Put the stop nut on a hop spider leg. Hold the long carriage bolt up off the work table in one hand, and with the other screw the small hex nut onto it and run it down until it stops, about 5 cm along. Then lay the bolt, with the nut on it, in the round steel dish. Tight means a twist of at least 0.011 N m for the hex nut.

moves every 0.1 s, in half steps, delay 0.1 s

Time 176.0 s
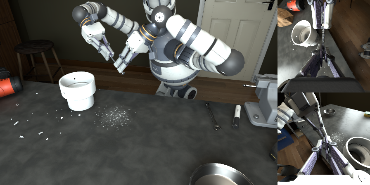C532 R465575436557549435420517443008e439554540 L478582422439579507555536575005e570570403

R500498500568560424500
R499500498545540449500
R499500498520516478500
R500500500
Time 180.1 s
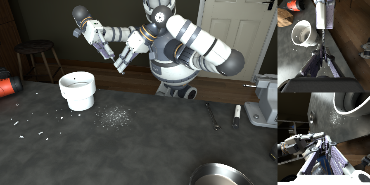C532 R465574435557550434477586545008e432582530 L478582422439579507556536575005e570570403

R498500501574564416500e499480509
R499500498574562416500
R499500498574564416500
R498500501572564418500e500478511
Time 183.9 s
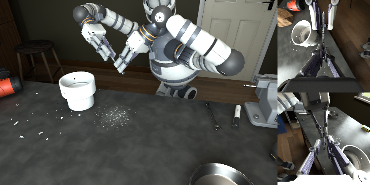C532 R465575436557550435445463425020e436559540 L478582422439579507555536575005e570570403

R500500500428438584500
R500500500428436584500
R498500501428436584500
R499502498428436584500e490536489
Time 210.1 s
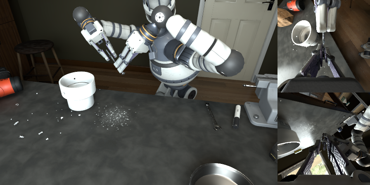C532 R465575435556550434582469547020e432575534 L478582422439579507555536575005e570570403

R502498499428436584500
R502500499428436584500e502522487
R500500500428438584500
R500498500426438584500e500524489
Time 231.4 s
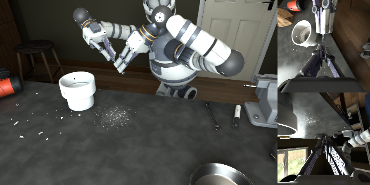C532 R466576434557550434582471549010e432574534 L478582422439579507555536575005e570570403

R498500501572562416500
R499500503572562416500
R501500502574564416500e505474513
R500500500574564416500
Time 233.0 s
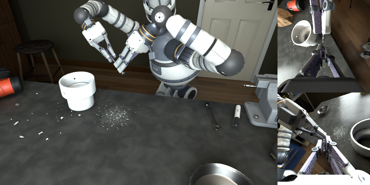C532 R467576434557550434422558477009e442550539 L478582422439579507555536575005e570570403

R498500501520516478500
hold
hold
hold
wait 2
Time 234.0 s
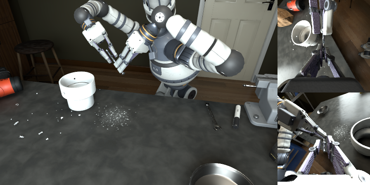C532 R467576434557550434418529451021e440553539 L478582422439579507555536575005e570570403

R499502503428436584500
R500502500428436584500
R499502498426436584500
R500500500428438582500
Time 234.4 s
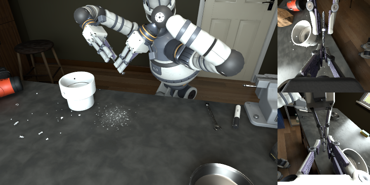C532 R467576434556550434452454425021e436559538 L478582422439579507555536575005e570570403

R498500501428436584500e485536493
R498500501428436584500
R499502498428436584500
R501500497428436584500
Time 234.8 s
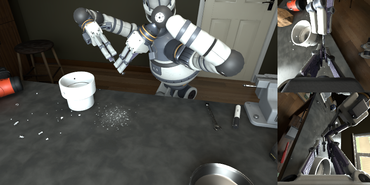C532 R466576434557550434514416448021e434564537 L478582422439579507555536575005e570570403

R500500500428438584500e491530488
R500500500428438582500
R498500501428436584500
R499500498426436584500
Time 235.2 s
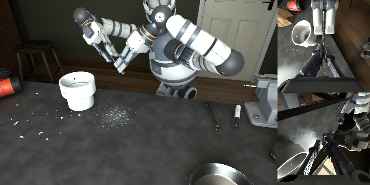C532 R466576434557550435576437518021e432572535 L478582422439579507555536575005e570570403

R499500498428436584500e497528486
R499500498428436584500
R502500499428438584500
R504496499426438584500e500520489
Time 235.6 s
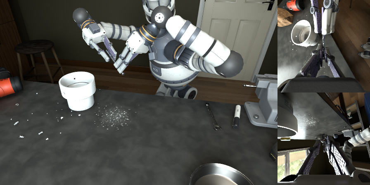C532 R466576434557550435573507568021e432576532 L478582422439579507555536575005e570571403

R502500499428436584500
R500500500428436584500
R500504500430438583500e500526489
R500498500426436584500
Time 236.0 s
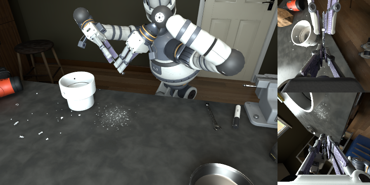C532 R467576434557550435516571568021e432581530 L478582422439579507555536575005e570570403

R500500500428436584500
R500498500428436584480
R503500501428438584500e502520493
R503500501437446572500
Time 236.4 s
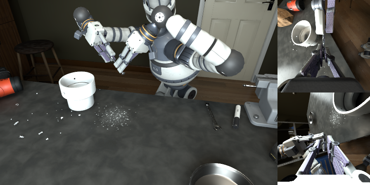C532 R466576434556550435454585526021e432583529 L478582422439579507555536575005e570570403

R500500500483484519500
R500500500536530459500e501494502
R499500498564556425500
R499500498570564417500
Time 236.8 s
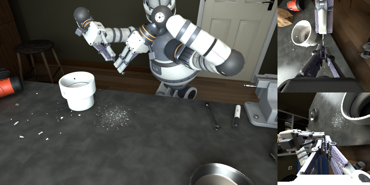C532 R467576434557550435460586531009e433584528 L478582422439579507555536575005e570570403

R497500499572564416500e497484510
R498500501574564416500
R500500500574564416500
R498500501572564416500e498480511
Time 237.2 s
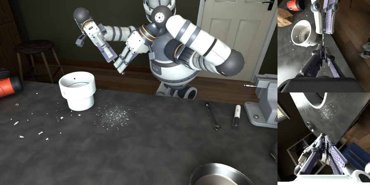C532 R467576434557550435531560573008e432580530 L478582422439579507555536575005e570570403

R498500501572564416500
R500502500572562416500
R500502500574564416500e501476508
R500500500574564416500
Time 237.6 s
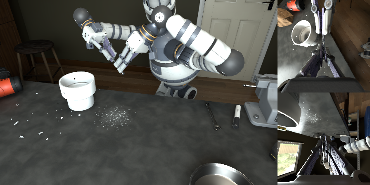C532 R466576434557550434579490561008e432576533 L478582422439579507555536575005e570570403

R500500500572562416500
R501500502572562416500e502478512
R501500502574564416500
R501500502572562416500
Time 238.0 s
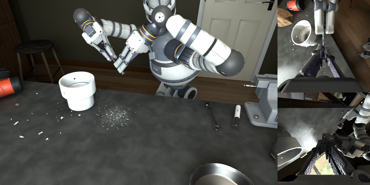C532 R466576434557549434568427503008e432571535 L478582422439579507555536575005e570570403

R500500500572562416500e506474511
R500500500574564416500
R500500500574564416500
R503500501572562418500e511470507
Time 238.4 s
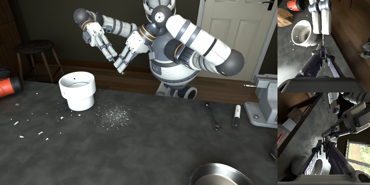C532 R467576434557549434506418444008e434565537 L478582422439579507555536575005e570570403

R503498501572564418500
R502498499574564416500
R500498500572564416500
R500500500572564416500e515472505
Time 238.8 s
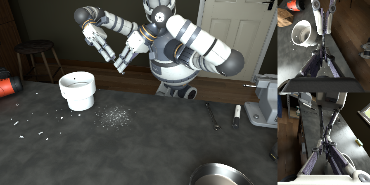C532 R467576434557549434440470426008e437558538 L478582422439579507555536575005e570570403

R500498500572564418500
R500498500572564416512
R500498500574564416500
R500500500567560422500
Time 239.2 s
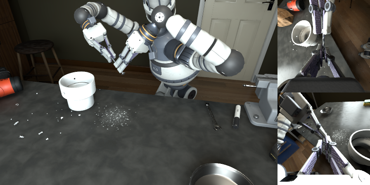C532 R467576434557550434418545463008e441552539 L478582422439579507555536575005e570570403

R499500498544538450500
R500500500518516480500
hold
R500500500500500500500
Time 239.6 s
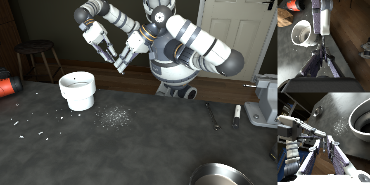C532 R467576434556550434427567488020e443549539 L478582422439579507555536575005e570570403

hold
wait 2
R501500502472474534500e485518501
R501502502443450566500
R498502501428438584500
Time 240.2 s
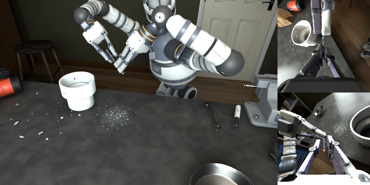C532 R467576434557550434420554472020e442550539 L478582422439579507555536575005e570570403

R500500500428438584500
R500500500428436584500
R500502500428436584500e479536495
R498502501428436584500
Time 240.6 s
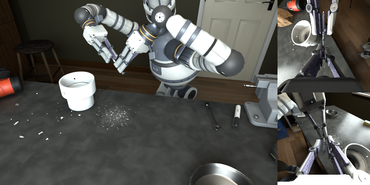C532 R467576434556550434433481428020e438556539 L478582422439579507555536575005e570570403

R500500500426436584500
R500500500428436584500
R500500500428436584500e486538490
R499500498428436584500
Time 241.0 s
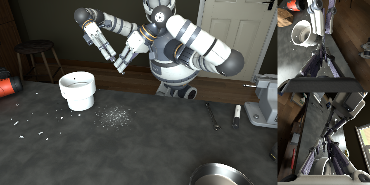C532 R467576434556550434496422437020e435563538 L478582422439579507555536575005e570570403

R499502498428436582500
R500500500428438582500
R500500500428438584500
R500500500428438584500e495530487 Le500500500
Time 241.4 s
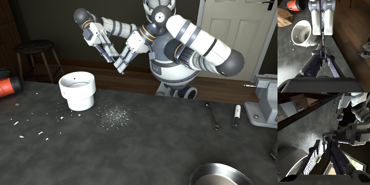C532 R467576434557550434567426502020e432570535 L478582422439579507555536575005e570570403

R499500498428436584500
R497500499428436584500
R499498498428436584500
R502498499428438584500e500524487
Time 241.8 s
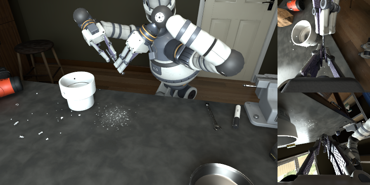C532 R466576434557550435579487559020e432576533 L478582422439579507555536575005e570570403

R502500499426436584500
R500500500428438584500
R500498500428438584500e502522487
R502498499428436584500
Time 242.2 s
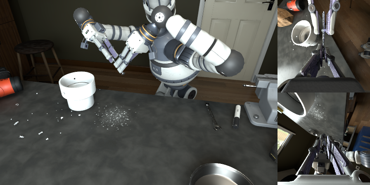C532 R466576434556550434542551575020e432579531 L478582422439579507555536575005e570570403

R502500499428436584500
R500502500428436584500
R503500501428436584480e503520490
R503500501426436584500
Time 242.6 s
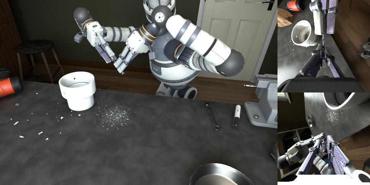C532 R467576434557550435471586541020e432582529 L478582422439579507555536575005e570570403

R500500500437444572500
R500500500483486519500
R499500498534530460500e499496504
R499500498564558425500
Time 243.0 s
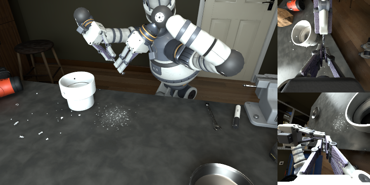C532 R467576434557550434440579509010e433585527 L478582422439579507555536575005e570570403

R499500498572562416500e498488507
R500500500572564416500
R500502500574564416500
R500500500574564416500e499482509
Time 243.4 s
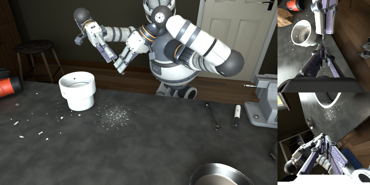C532 R467576433557550434504578563009e432582529 L478582422439579507556536575005e570570403

R500500500574564416500
R500500500574564416500
R500502500572562416500e500480511
R500502500572562416500
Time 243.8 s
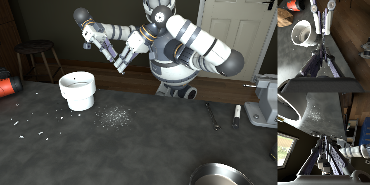C532 R467576433557550434571510569009e432577532 L478582422439579507555536575005e570570403

R500502500574564416500e500480513
R500502500574564416500
R500500500574564416500
R501498502572564416500e503472509
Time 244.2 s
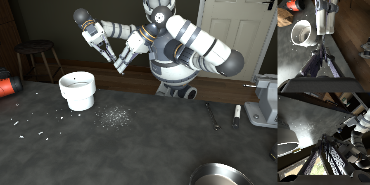C532 R467576434557549435576439520009e432572534 L478582422439579507555536575005e570570403

R501500502572564416500
R500500500572562416500
R502500499572562416500e507474508
R502500499574564416500
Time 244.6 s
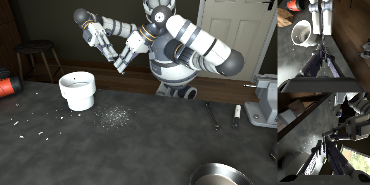C532 R467576434557549434533413464009e433568536 L478582422439579507555536575005e570570403

R503500501574564416500
R500500500574564416500
R500500500574564418500e515468505
R502498499572564418500
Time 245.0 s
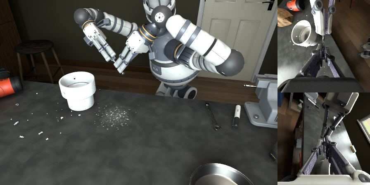C532 R467576434557549434462445426009e435562538 L478582422439579507555536575005e570570403

R502498499572564416500
R502498499572564416500
R500500500572562418511
R500500500574562418500e521472499
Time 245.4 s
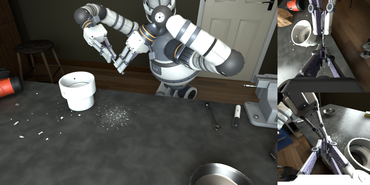C532 R467576434557549434418527449009e440554539 L478582422439579507555536575005e570570403

R500500500567558422500
R499500498545540449500
R500500500520518480500
hold
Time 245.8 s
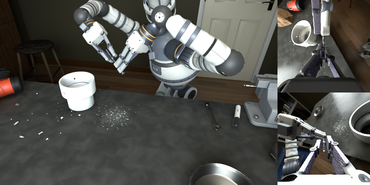C532 R467576433557550434427567488021e442550538 L478582422439579507555536575005e570570403

R500500500
hold
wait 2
R500500500471474532500
R500500500442450564500
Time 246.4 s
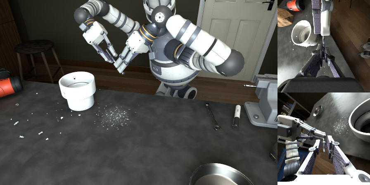C532 R467576433556550435425565486021e442551538 L478582422439579507555536575005e570570403

R500500500428438582500e475534501
R501502502428438582500
R501502502426436584500
R498502501426436584500
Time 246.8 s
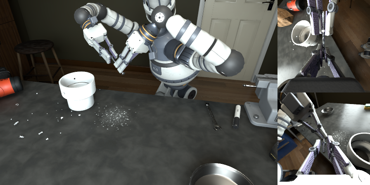C532 R467576434557550434424501435021e438557539 L478582422439579507555536575005e570570403

R498500501428436584500e483534495
R498500501428436584500
R500502500428436584500
R499502498426436584500e488534490
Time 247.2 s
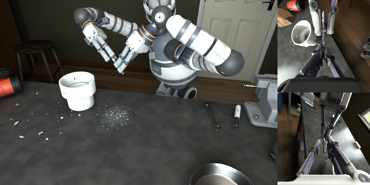C532 R467576434557550435468440427021e435562538 L478582422439579507555536575005e570570403

R499500498426436584500
R499500498428438584500
R500500500428438584500e492530490
R500500500428436584500
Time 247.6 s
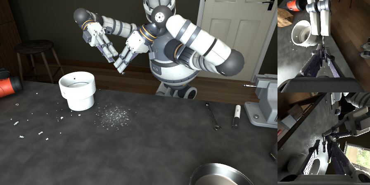C532 R467576434557550434539414468021e433568536 L478582422439579507555536575005e570570403

R499500498426436584500
R499500498428438584500
R500498500426436584500e498526488
R500498500428436584500
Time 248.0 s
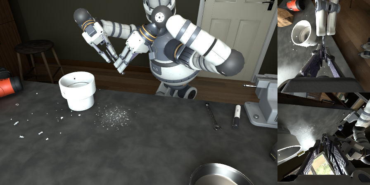C532 R467576433556550434582461541021e432575533 L478582422439579507555536575005e570570403

R499500498428436584500e500530487
R502500499428438584500
R502500499426438584500
R502498499426436584500e502520489
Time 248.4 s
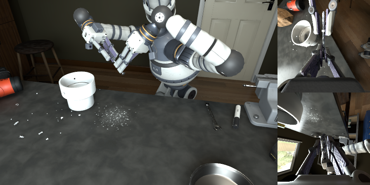C532 R467576433557550434557534575021e432579531 L478582422439579507555536575005e570570403

R502500499426436584500
R500500500428436584500e503522486
R500502500428438584500
R502500499428438584480
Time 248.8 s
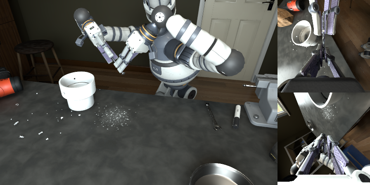C532 R467576433557550434489584554021e432584528 L478582422439579507556536575005e570570403

R503498501427436586500e504516492
R501500502438444574500
R500500500483484519500
R499502498535532457500e498494505
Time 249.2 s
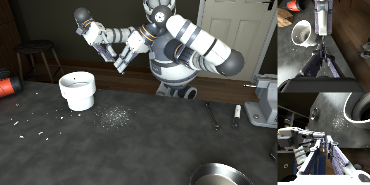C532 R467576434557550434434575500010e433586527 L478582422439579507555536575005e570570403

R500500500564558425500
R500500500572564416500e498486505
R500500500574564416500
R499500498572562416500
